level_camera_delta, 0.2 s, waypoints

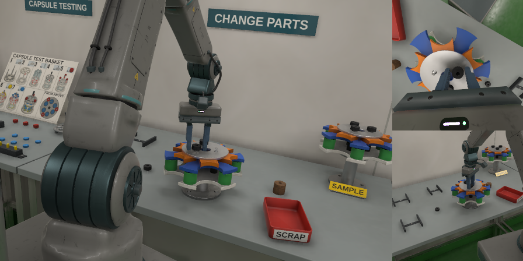R 29 326 887, 0 100 1, -99 0 -12, 34. Base. Camera 476, 3 30 95, 100 -8 0

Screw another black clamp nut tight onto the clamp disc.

R501503498499499500502 B500500499
